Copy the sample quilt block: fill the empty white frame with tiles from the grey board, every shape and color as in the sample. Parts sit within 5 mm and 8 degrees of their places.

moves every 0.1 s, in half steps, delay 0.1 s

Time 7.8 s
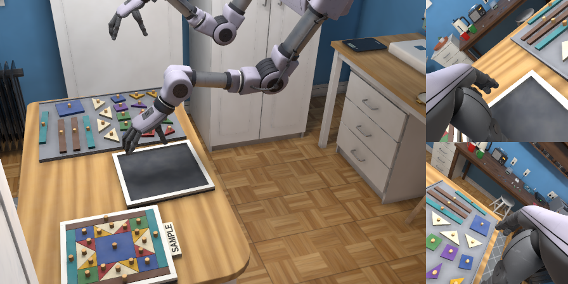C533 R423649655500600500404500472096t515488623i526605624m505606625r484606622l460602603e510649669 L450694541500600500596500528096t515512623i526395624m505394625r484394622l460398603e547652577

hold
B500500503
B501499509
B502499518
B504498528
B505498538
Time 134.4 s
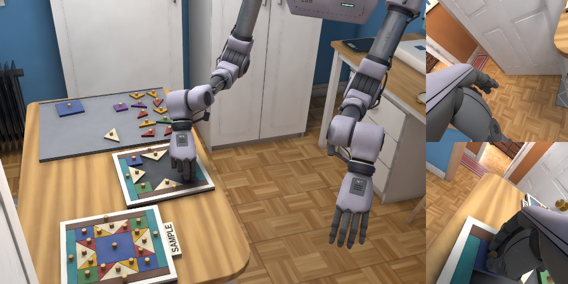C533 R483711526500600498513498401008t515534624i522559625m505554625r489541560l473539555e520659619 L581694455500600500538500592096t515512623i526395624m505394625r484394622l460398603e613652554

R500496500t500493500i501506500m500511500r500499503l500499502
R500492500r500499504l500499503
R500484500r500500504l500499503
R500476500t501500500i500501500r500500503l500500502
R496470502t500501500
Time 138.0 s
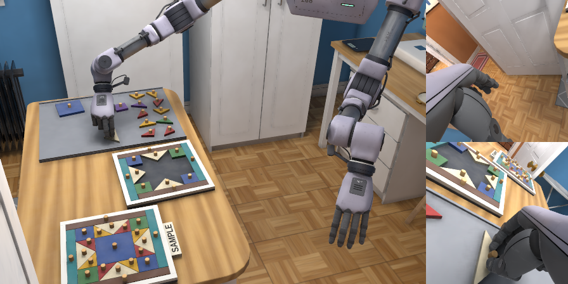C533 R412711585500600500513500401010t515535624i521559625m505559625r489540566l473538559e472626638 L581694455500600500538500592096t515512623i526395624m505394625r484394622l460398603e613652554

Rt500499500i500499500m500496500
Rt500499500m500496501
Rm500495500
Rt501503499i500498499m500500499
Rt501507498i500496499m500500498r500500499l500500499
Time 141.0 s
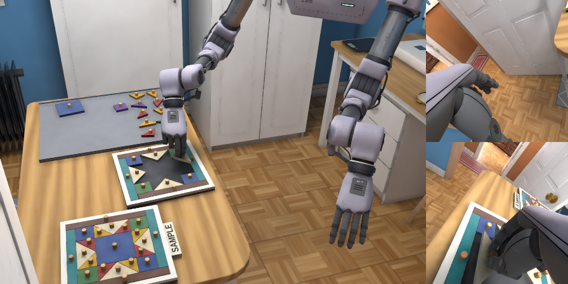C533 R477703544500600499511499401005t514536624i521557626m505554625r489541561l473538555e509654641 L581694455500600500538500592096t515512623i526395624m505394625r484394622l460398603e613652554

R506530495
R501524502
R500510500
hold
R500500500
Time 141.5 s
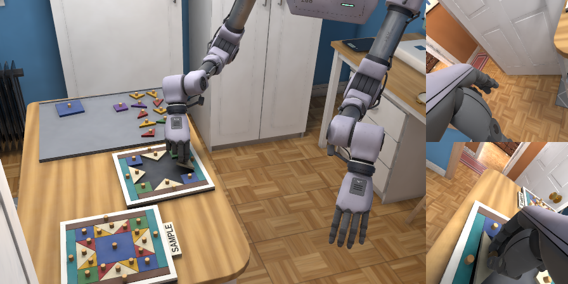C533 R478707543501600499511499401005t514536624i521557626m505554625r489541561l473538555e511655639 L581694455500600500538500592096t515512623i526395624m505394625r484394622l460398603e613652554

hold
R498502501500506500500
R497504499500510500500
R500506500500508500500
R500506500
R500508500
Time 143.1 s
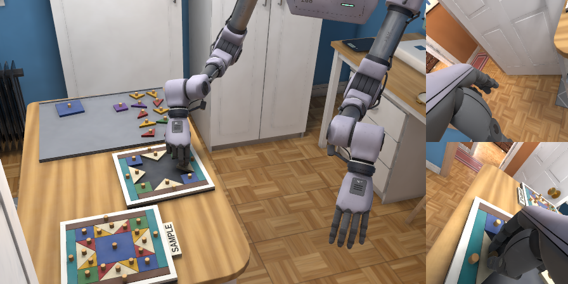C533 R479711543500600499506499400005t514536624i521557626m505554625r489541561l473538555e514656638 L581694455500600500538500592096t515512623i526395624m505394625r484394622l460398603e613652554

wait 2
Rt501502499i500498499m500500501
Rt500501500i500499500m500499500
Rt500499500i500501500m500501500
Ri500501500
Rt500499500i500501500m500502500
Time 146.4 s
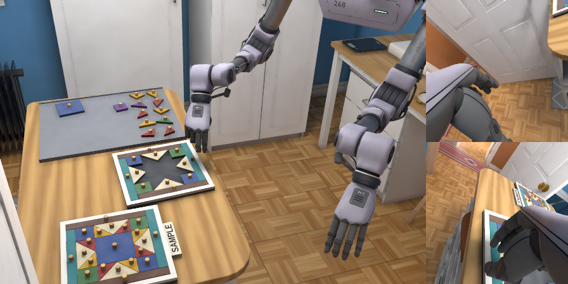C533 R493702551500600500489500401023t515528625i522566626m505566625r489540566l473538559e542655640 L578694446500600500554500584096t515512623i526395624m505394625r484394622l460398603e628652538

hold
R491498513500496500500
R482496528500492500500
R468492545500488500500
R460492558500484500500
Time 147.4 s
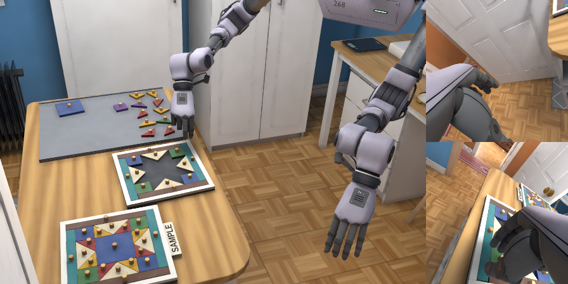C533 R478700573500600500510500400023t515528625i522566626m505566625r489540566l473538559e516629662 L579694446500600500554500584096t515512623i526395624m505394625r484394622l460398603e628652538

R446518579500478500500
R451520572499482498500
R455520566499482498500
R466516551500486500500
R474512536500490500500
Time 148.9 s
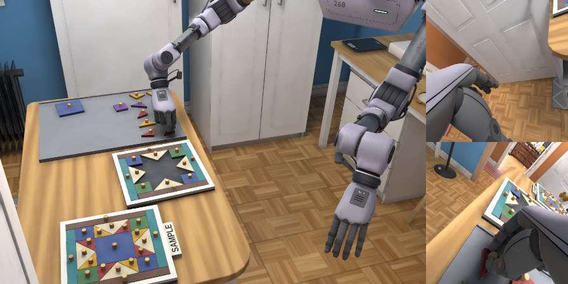C533 R463711595500600500530500405009t515534625i521557626m505559625r489540566l473538559e510626659 L579694446500600500554500584096t515512623i526395624m505394625r484394622l460398603e628652538

Rt500501500i500498500m500495500
Rt500504498i500498499m500499499
Rt501505498i500498499r500500498l500500499
Rr500500497l500500498
Rr500500497l500500498
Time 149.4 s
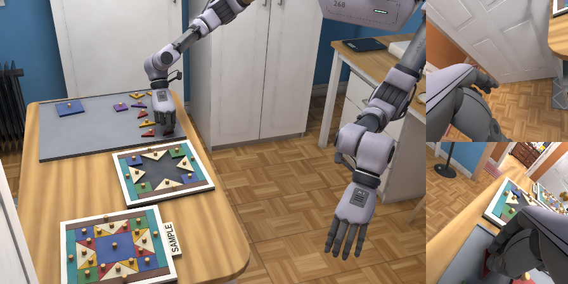C533 R463711595500600500530500405005t515536624i521555626m505557625r489540566l473538559e510625659 L579694446500600500554500584096t515512623i526395624m505394625r484394622l460398603e628652538

Rr500500498l500501498
hold
R500498500
R500490500
R498478501
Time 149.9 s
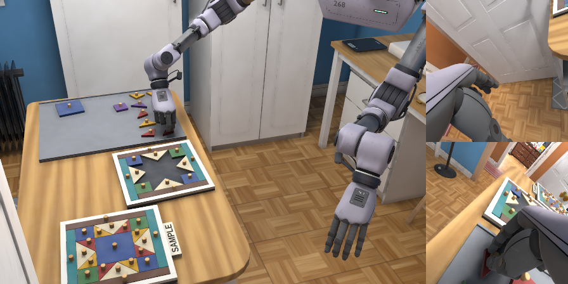C533 R463711595500600500530500405005t515536624i521555626m505557625r489540562l473539556e510625659 L579694446500600500554500584096t515512623i526395624m505394625r484394622l460398603e628652538

R498458501
R499450498
R500460485500504500500
R501480469498508501500
R503492448497512499500
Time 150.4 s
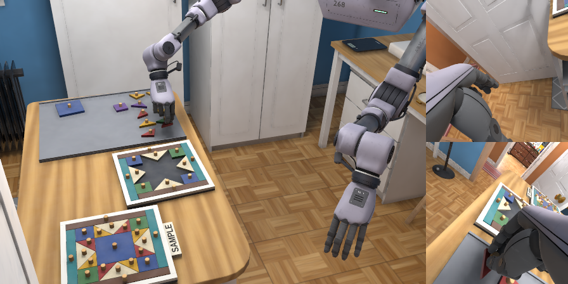C533 R462702592500600500528500404005t515536624i521555626m505557625r489540562l473539556e506617663 L579694446500600500554500584096t515512623i526395624m505394625r484394622l460398603e628652538

R503492433499514498500
R501492419500516500500
R501496410500518500500
R501502405500520500500
R500506408498520501500
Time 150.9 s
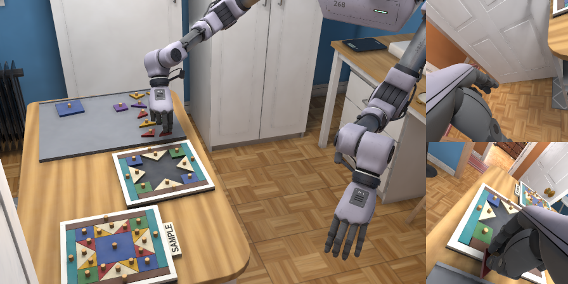C533 R463700571501600500513500401005t515536624i521555626m505557625r489540562l473539556e512633651 L579694446500600500554500584096t515512623i526395624m505394625r484394622l460398603e628652538

R501510414498518501500
R500512423500516500500
R501510440500514500500
R501510458500510500500t500503500i500497499r500500499l500500499
R501522478
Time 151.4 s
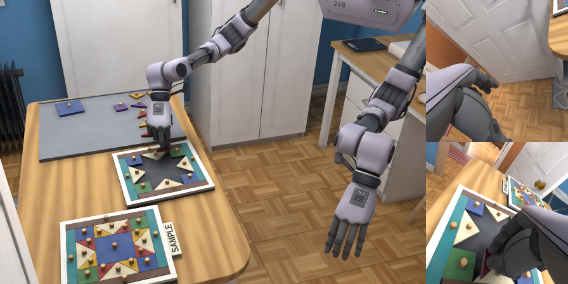C533 R464703554501600499500499400005t515536624i521555626m505557625r489540562l473539556e518644636 L579694446500600500554500584096t515512623i526395624m505394625r484394622l460398603e628652538

R500532491501502502500
R502524499
R501510502
hold
hold
R500500500500496500500
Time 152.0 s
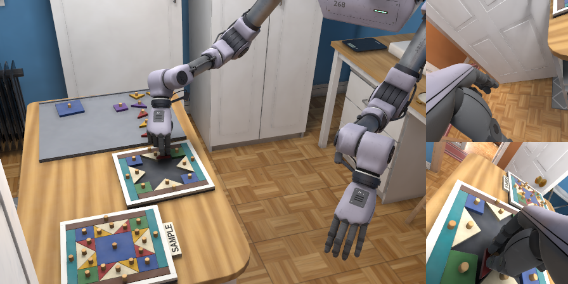C533 R464707553501600499499499400005t515536625i521554625m505557625r489540561l473539555e520646631 L579694446500600500554500584096t515512623i526395624m505394625r484394622l460398603e628652538

R500500500501492502500
R500500500502488504500
R502500499502486504500
R504500498502488504500
R502500499503490501500
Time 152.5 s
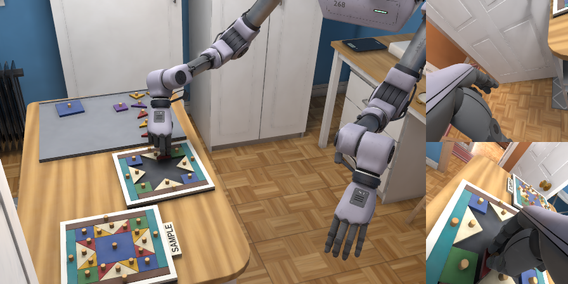C533 R464708553499600500508500400005t515536625i521554625m505557625r489540561l473539555e519646630 L579694446500600500554500584096t515512623i526395624m505394625r484394622l460398603e628652538

R502502499
R500504500500498500500
R501508502
R501512502
R500514500
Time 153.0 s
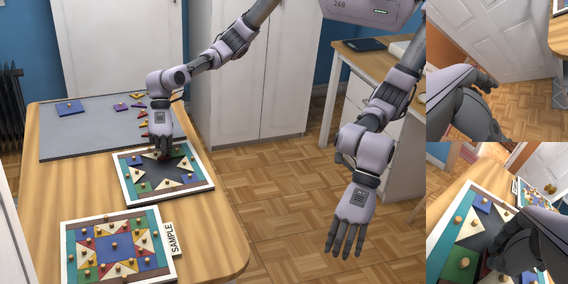C533 R464709553498600501511501401005t515536625i521554625m505557625r489540561l473539555e519646629 L579694446500600500554500584096t515512623i526395624m505394625r484394622l460398603e628652538

R500512500
R501508506
R501504513t500504498i500498499
R502502514
R502502510
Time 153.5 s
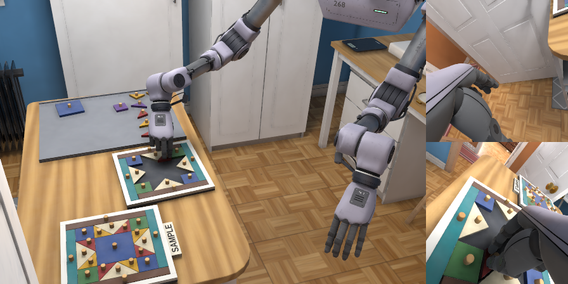C533 R464711554498600501511501401005t515536624i521554625m505558625r489540561l473539555e520647630 L579694446500600500554500584096t515512623i526395624m505394625r484394622l460398603e628652538

R502502504
R501502502
hold
R500502500
hold
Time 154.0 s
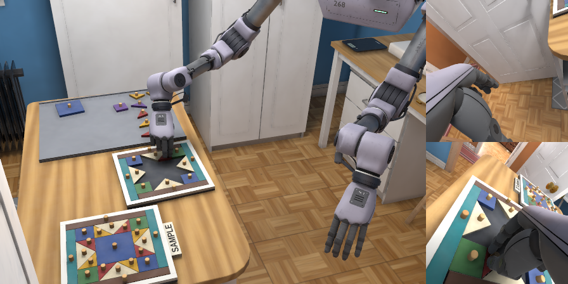C533 R464711555498600501511501401005t515536624i521554625m505558625r489540561l473539555e520647630 L579694446500600500554500584096t515512623i526395624m505394625r484394622l460398603e628652538

hold
Rt500503500i500499500
Rt500501500m500499500
R500500500500498500500t500500499i500501500m500501500
Rt500499500
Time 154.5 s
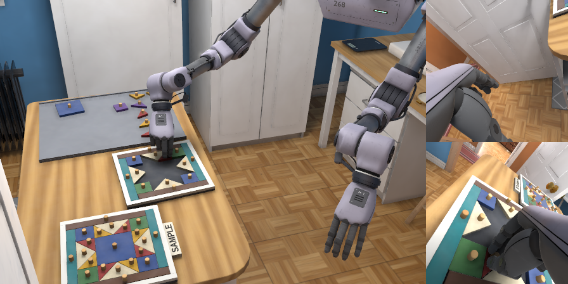C533 R464711555498600501511501401005t515536625i521554625m505558625r489540561l473539555e520647630 L579694446500600500554500584096t515512623i526395624m505394625r484394622l460398603e628652538

Rt500499500i500502500m500501500
Rt500499500m500501500
Rt500497500i500504500m500503500
R500496500t500493500i501510500m500507500r500500501l500500501
R500492500500502500500i501511500m500506500r500500503l500499503
R500484500i501507500r500500504
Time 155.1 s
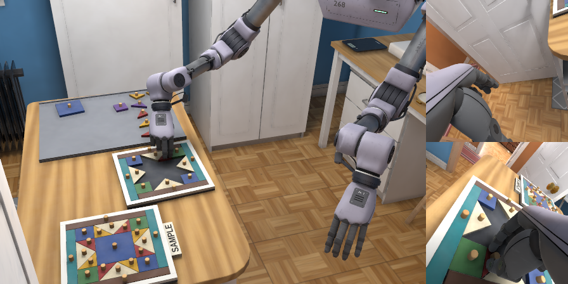C533 R464711555498600501512501401018t514530624i522562625m505564625r489540562l473538556e520646631 L579694446500600500554500584096t515512623i526395624m505394625r484394622l460398603e628652538

R500476500i500502500l500499502
R499468503l500500502
R497476517l500500501
R494488536t501500500
R488494560
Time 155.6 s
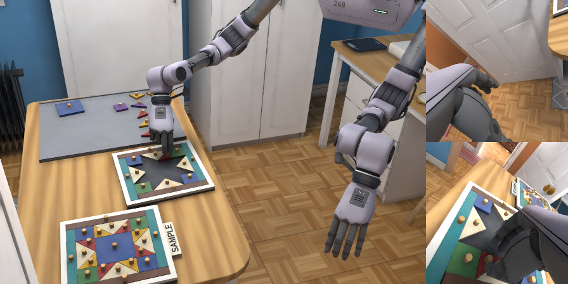C533 R464705557498600501511501401024t514528624i522566625m505566625r489540565l473538559e518643637 L579694446500600500554500584096t515512623i526395624m505394625r484394622l460398603e628652538

R484492577
R481490594
R480490601499498498500
R479490608
R480494606
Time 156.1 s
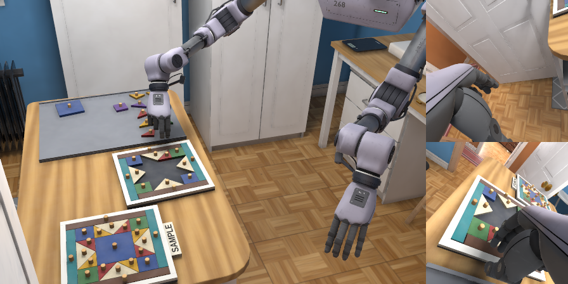C533 R460703579498600501512501401024t515528624i522566625m505566625r489540565l473538559e510627657 L579694446500600500554500584096t515512623i526395624m505394625r484394622l460398603e628652538

R481496608
R480498606499500498500
R479500608
R481502608499498498500
R482504605
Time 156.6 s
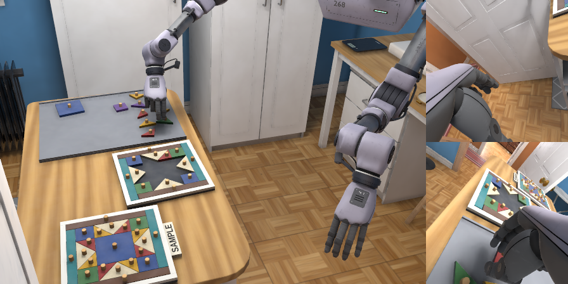C533 R454702607498600500512501401024t515528624i522566625m505566625r489540565l473538559e502605667 L579694446500600500554500584096t515512623i526395624m505394625r484394622l460398603e628652538

R480506606
R481510608
R482512605
R483512598
R484510586501498497500
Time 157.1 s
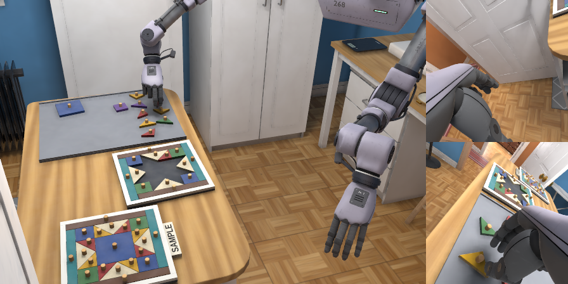C533 R448705634499600500513500401024t515528624i522566625m505566625r489540565l473538559e502604667 L579694446500600500554500584096t515512623i526395624m505394625r484394622l460398603e628652538

R487510569
R493508547
R496506526
R498502510
R498500501500500500500
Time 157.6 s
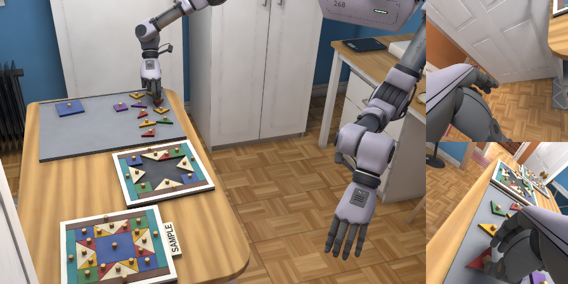C533 R446706647500600500513500401024t515528624i522566625m505566625r489540565l473538559e503610664 L579694446500600500554500584096t515512623i526395624m505394625r484394622l460398603e628652538

R500500500
hold
R500502500t500501500m500498500
R500514500t500505500i500496500m500495500
R500526500m500495500
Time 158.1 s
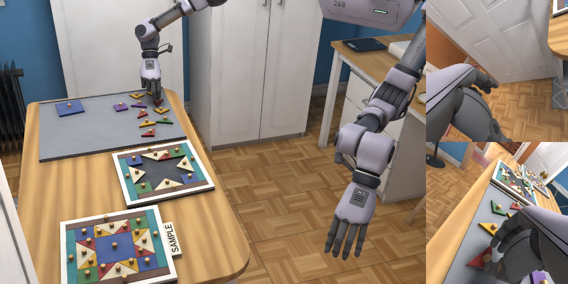C533 R446707647500600500514500401020t515529624i522565625m505564625r489540565l473538559e503611663 L579694446500600500554500584096t515512623i526395624m505394625r484394622l460398603e628652538

R502526499t500504500i500496500m500495500
R500518500t500504500i500496500m500495500
Rt500504500i500496500m500495500
Rt500504500i500496500m500495500
R500500500t500504500i500496500m500495500
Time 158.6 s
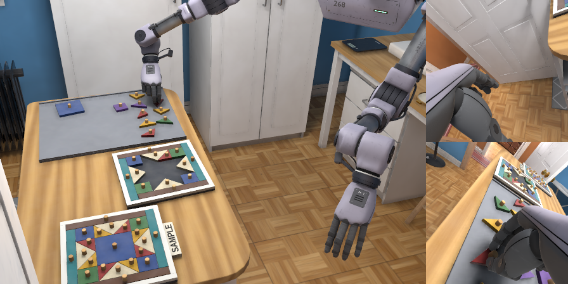C533 R446711647500600500513500401008t515535624i522559625m505556625r489540565l473538559e503616659 L579694446500600500554500584096t515512623i526395624m505394625r484394622l460398603e628652538

Rt500499500i500501500m500494500
Rt500504499i500499500m500499499
Ri500499499r500500498l500500498
Rt500505499i500496499m500499499r500500497
Rl500500498
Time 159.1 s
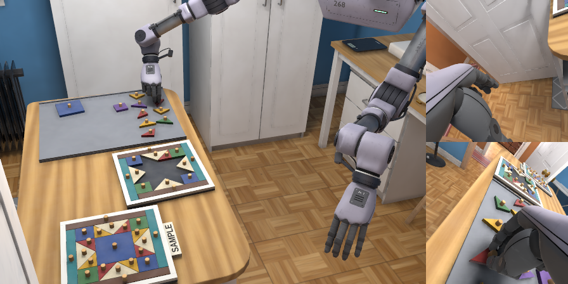C533 R446711647500600500514500401005t515537624i522559625m505554625r489540564l473538558e503616659 L579694446500600500554500584096t515512623i526395624m505394625r484394622l460398603e628652538

Rr500500498l500501498
R498498501
R498490501
R498476501
R499458503
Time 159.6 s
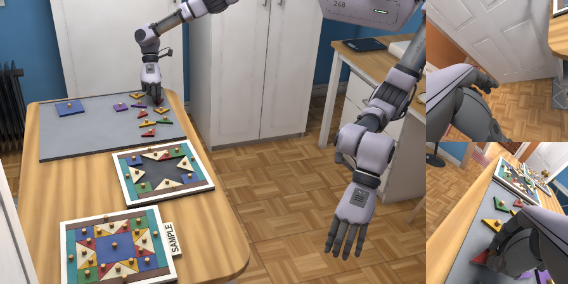C533 R446709647500600500514500401004t515536625i521558625m505553625r489540562l473539556e503614661 L579694446500600500554500584096t515512623i526395624m505394625r484394622l460398603e628652538

R501448497500502500500
R502462479
R505484458
R508496435499502498500
R508496415
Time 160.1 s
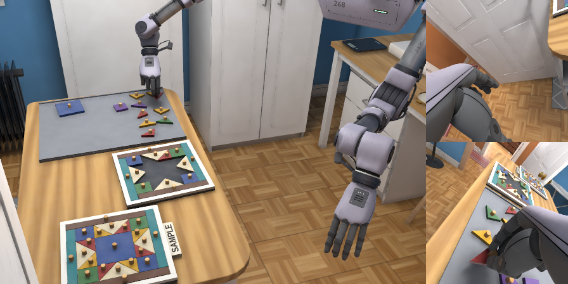C533 R447702640500600500512500401004t515536625i521558625m505553625r489540562l473538556e501602667 L579694446500600500554500584096t515512623i526395624m505394625r484394622l460398603e628652538

R509494397498504501500
R509494388498504501500
R510496386499504498500
R510496381499504498500
R510496381498504501500
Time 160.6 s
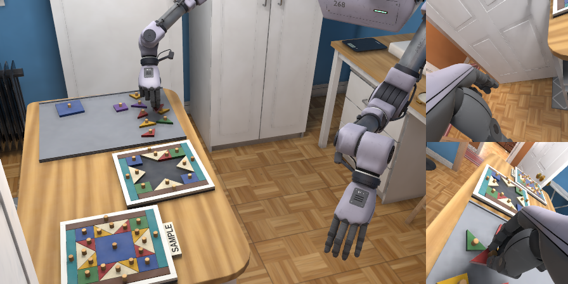C533 R449701612501600500509500400004t515536625i521558625m505553625r489540562l473539556e501605666 L579694446500600500554500584096t515512623i526395624m505394625r484394622l460398603e628652538

R509498380499504503500
R508500382498504501500
R508500382498504501500
R507500385498504501500
R509502384501504502500
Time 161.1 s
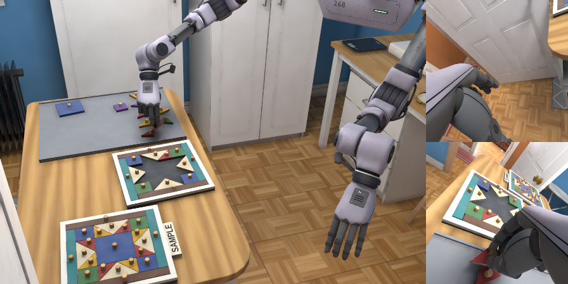C533 R452700582501600499506499400004t515536625i521558625m505553625r489540562l473539556e507626654 L579694446500600500554500584096t515512623i526395624m505394625r484394622l460398603e628652538

R510504381501504502500
R510504381500504500500
R510504381498504501500t502505499m500500499
R510504381500504500500
R510506386501504502500
